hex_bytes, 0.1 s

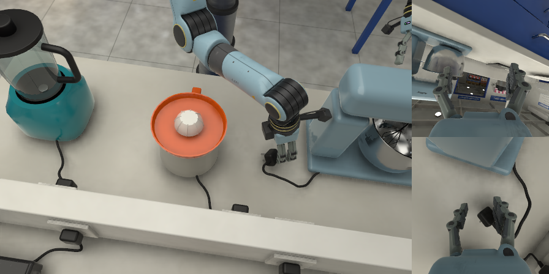R 235 698 381, 23 97 6, 19 1 -98, 54. L 651 640 638, 3 55 -84, 96 23 19, 104. Camera 739, 4 86 51, 100 -5 0

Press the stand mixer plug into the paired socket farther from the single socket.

8008008008008008007B3800800800800800800000
